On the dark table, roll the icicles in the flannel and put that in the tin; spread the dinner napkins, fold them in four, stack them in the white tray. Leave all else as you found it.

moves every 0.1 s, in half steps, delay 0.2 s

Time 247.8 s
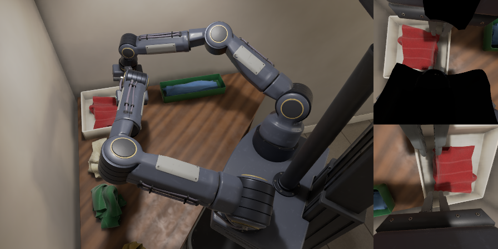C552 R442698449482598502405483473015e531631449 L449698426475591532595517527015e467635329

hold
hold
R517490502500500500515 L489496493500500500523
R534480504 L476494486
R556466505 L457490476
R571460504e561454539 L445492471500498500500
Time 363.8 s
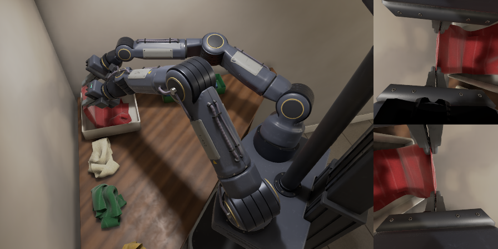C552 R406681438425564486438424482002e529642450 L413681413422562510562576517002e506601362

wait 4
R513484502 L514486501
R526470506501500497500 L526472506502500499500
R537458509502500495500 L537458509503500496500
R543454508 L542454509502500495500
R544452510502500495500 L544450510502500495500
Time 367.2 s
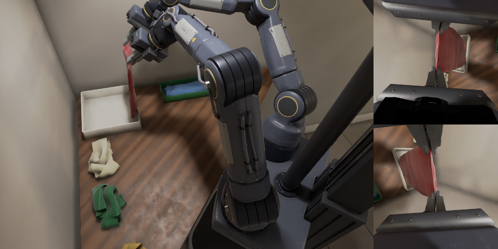C552 R450640450434574489428433480002e566609464 L457640426431571513572567520002e525583346

hold
hold
hold
hold
hold
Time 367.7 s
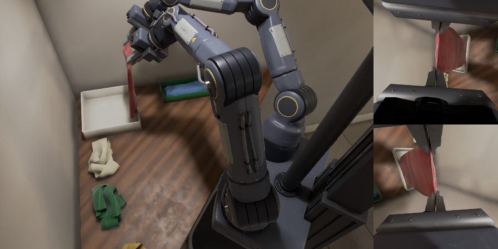C552 R450640450434574489428433480002e566609464 L457640426431571513572567520002e525583346

hold
hold
R505506497 L506506499
R511516499 L511514499
R504520500 L503520498
R493520495 L493522495
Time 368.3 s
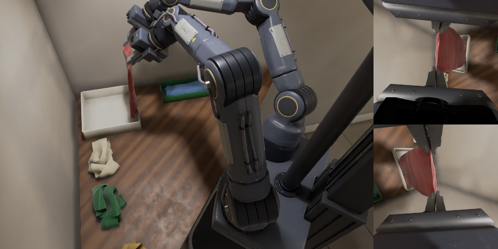C552 R450641450434574489428433480002e566609464 L457641426431571513572567520002e526583346

R479520491e476518502 L479520491
R470514487e466520496 L471514489
R465510487e463518491 L465512487
R463510487 L463510487
R463512487501502502500 L463512487501500502500
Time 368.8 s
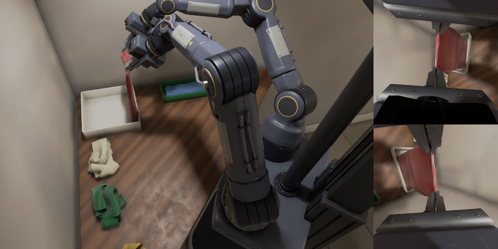C552 R447646449434574488428433480002e563612465 L454646425431571513572567520002e524584347

R463514487 L463514487
R463518487499500503500 L463518487499500503500
R463520487 L463520487
R464522488500500504500 L463522487500500504500
R464522488500500504500 L464522486500500504500
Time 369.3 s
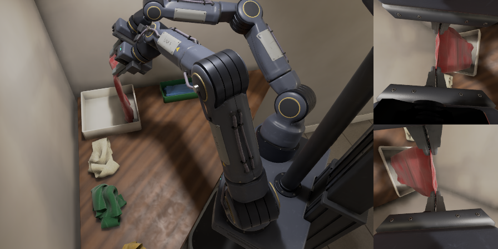C552 R436651446433574489429433480002e552617461 L443651422430570513571567519002e519586348

R465524487498500505500 L465524487500500504500
R465524487 L466524489500500504500
R466526489500500504500 L468526488497500504500
R466526489500500504500 L468528488497498504500
R469528490498500505500 L468528488500500504500
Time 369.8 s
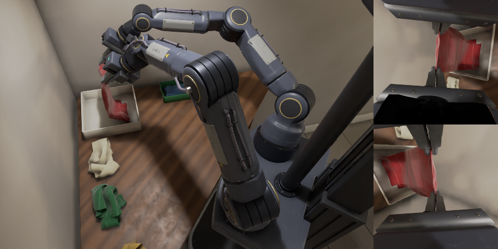C552 R425659442431571488431430481002e542624457 L432658418427568512569570519002e514590351

R469528490498500505500 L468528488500500504500
R471528489500500504500 L469526490500500504500
R471526489500502504500 L472526491498500505500
R474524490498502505500 L474524490
R475522491 L476522490500500504500
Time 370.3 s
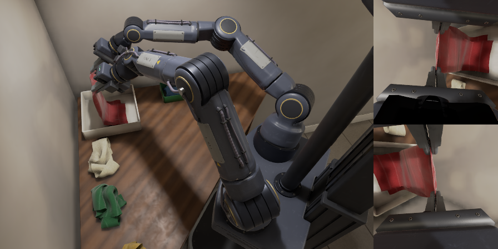C552 R416666440428568487434427481002e537630454 L423666416425565511566573519002e511593354

R475524493499500503500 L476524490500500504500
R477522492498500505500 L476524490498500505500
R480522493 L477522492
R483518494500500504500 L483518494499500503500
R490508494 L490508494
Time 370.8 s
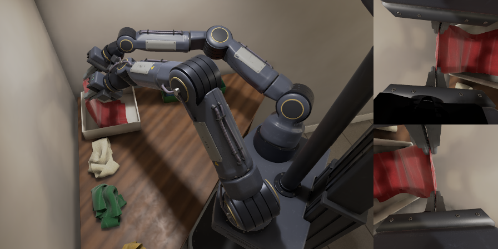C552 R409673438425565487437424483002e531636450 L416673414422562511563576518002e508597358

L499500498
R502498499500500500500
hold
hold
R503498498
